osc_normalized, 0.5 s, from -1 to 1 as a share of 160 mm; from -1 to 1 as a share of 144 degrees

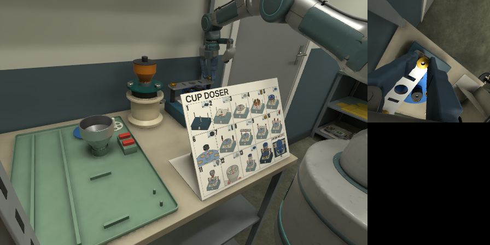R 755 -128 163, -9 -12 -99, -93 -34 12, 26. Base. Camera -3 557 483, 70 -50 -50, -54 -84 8

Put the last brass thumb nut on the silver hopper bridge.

[0.020, 0.075, 0.006, -0.001, 0.003, -0.393, 1.00, 0.000, 0.000, 0.000]
